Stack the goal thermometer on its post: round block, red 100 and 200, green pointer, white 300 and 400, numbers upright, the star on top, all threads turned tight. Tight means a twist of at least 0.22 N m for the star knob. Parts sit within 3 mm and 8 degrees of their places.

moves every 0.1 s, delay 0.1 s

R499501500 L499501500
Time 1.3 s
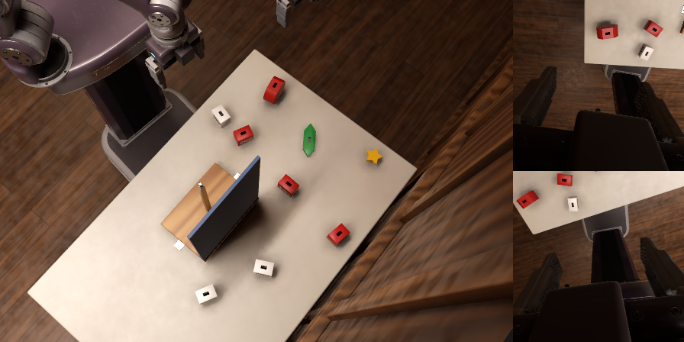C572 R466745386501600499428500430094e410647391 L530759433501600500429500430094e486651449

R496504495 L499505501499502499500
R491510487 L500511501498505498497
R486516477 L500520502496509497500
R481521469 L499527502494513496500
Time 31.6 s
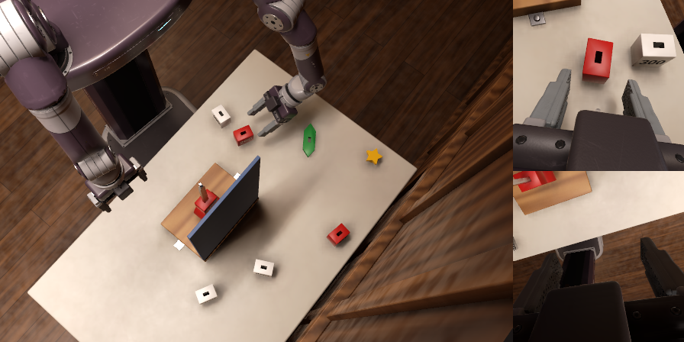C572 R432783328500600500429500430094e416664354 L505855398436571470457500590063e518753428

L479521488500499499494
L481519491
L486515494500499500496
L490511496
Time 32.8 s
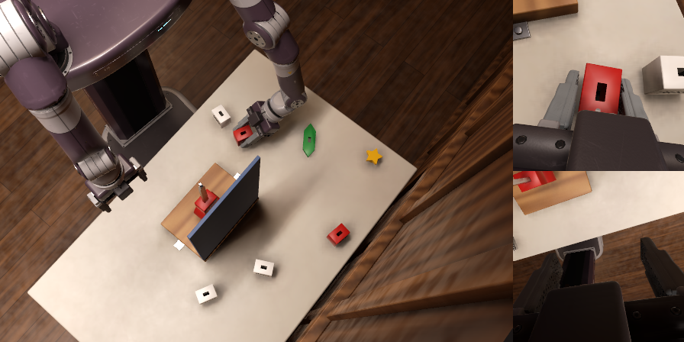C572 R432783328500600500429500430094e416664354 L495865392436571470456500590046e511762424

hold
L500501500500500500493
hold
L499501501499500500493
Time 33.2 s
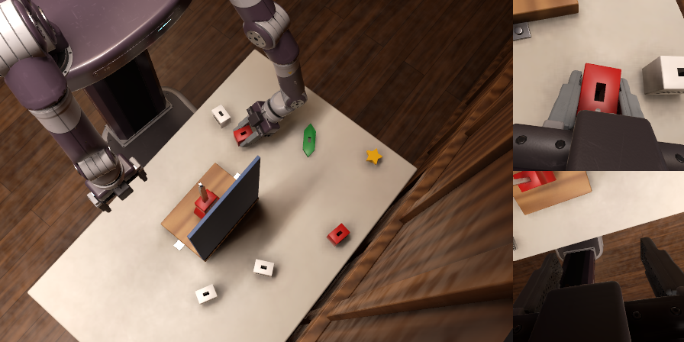C572 R432783328500600500429500430094e416664354 L495865392436571470456499590040e511762424

hold
hold
hold
L500489500
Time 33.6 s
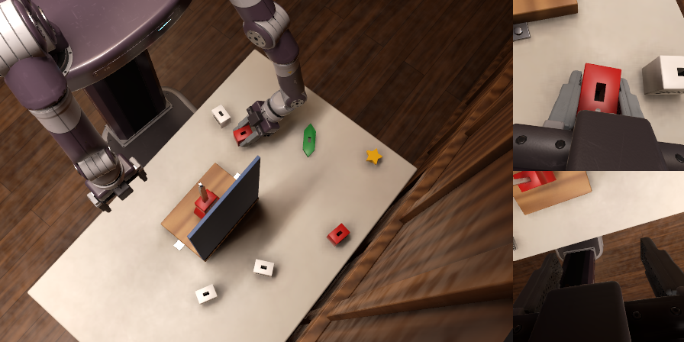C572 R432783328500600500429500430094e416664354 L495865392436570469456500590040e512762425

L500476499500499500500
Re500499501 L499462496500496500500e505457494
L496454493500495500500
L492449488500494500500
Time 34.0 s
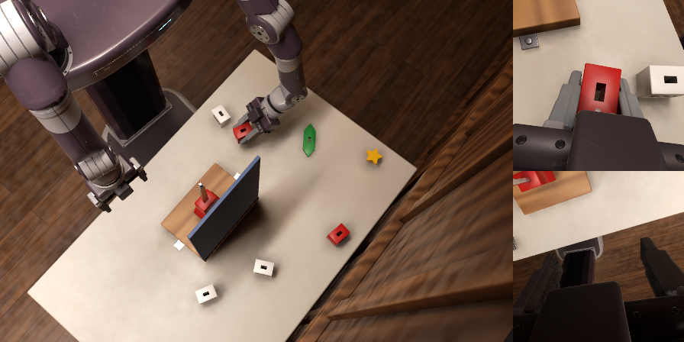C572 R432783328500600500429500430094e416664354 L495854391438571466453500588040e514745423

L487450484500494501500
L483452478500493501500
L480455474500493501500
L479457471500494501500
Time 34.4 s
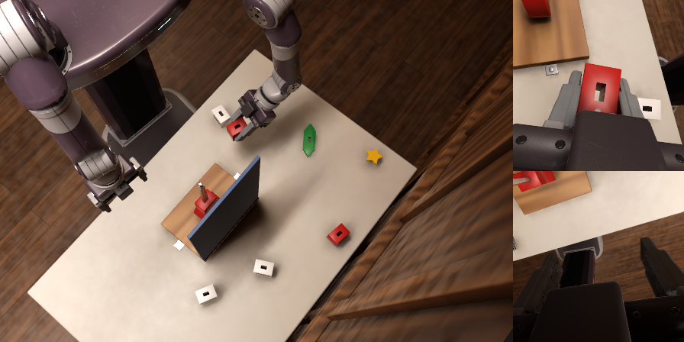C572 R432783328500600500429500430094e416664354 L491836385441571462446500584040e511729418

L478458470500494501500
Re499499502 L477459470499494501500e473462490
L477459470499494501500
L478459469499493501500
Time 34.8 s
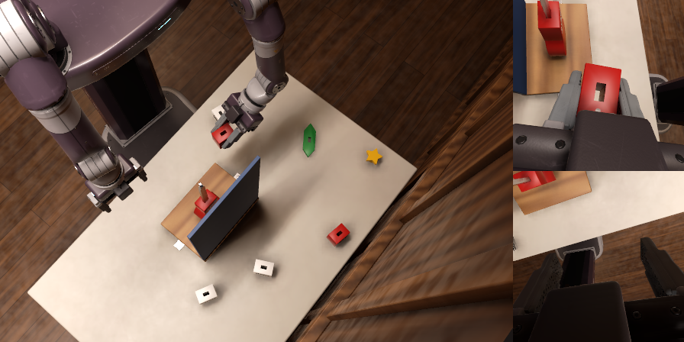C572 R432783328500600500429500430094e416664354 L481816371446571456437500578040e499708411

L479459468500493501500
L480460467500494501500
L482461465499494500500
L486463462499493500500
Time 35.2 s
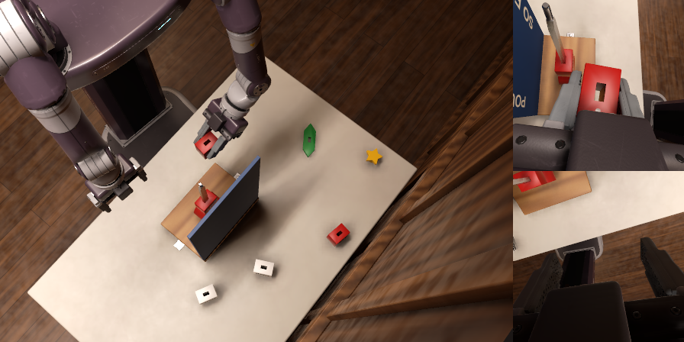C572 R432783328500600500429500430094e416664354 L472799357450571451430500571040e487694408

L490467459500493500500
L498476460500494501500
L504486464499495501500
L506498474499497500500
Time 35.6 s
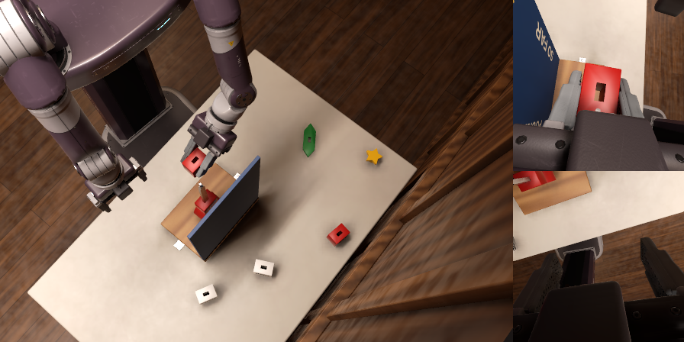C572 R432783328500600500429500430094e416664354 L470786341454571446424499565040e482688404

L504506485499498499500
L502510494
L501510499500499500500
hold
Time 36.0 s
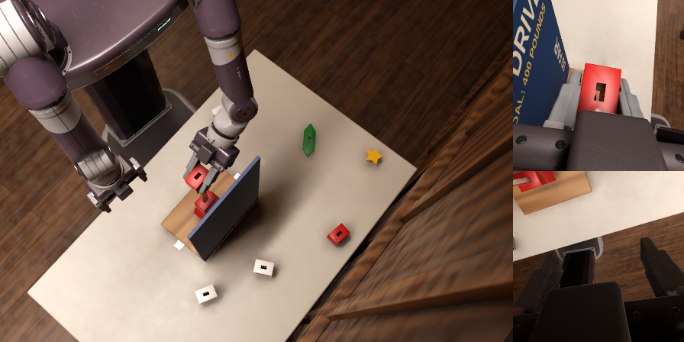C572 R432783328500600500429500430094e416664354 L471788334456571445422500563040e483692402

hold
hold
hold
hold
L499505501498500499500
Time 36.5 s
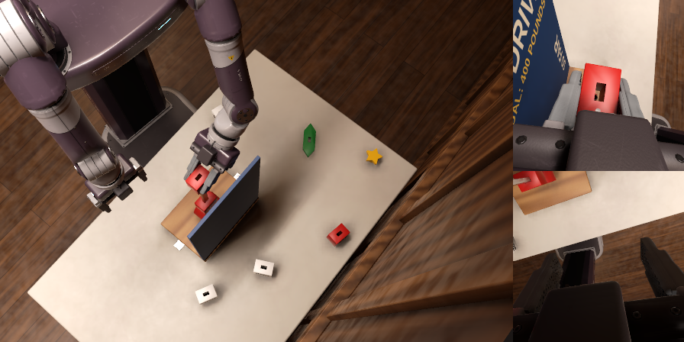C572 R432783328500600500429500430094e416664354 L471789335456571445422500562040e483692402

L498510501497500498500
L498511501498500498500
L499508501
L499507501
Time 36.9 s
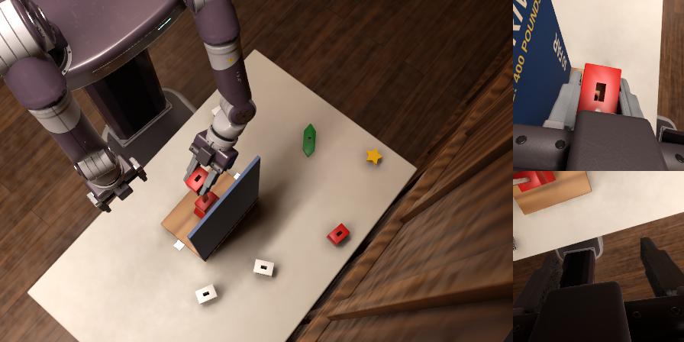C572 R432783328500600500429500430094e416664354 L471793334458570443422503562040e482695401

L500507501
hold
hold
hold
